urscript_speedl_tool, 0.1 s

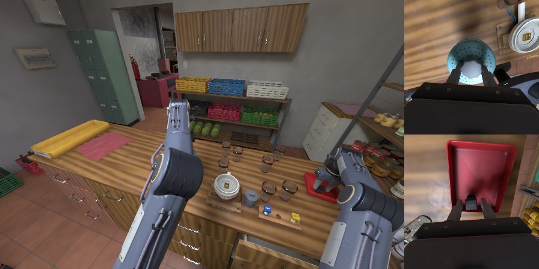R 621 614 440, 2 100 3, 95 0 -31, 44. L -89 425 507, 1 100 -1, 76 -1 -65, 46. Base. Camera 665, 0 54 84, 100 0 0

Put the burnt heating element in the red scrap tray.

speedl(in_tool([0.001, 0.000, -0.030, 0.00, 0.00, 0.00]), a=5) # right
rq_move(154) # right
speedl(in_tool([0.000, 0.000, 0.000, 0.00, 0.00, 0.00]), a=5) # left
rq_move(171) # left
set_base([0.000, 0.000, 0.00])
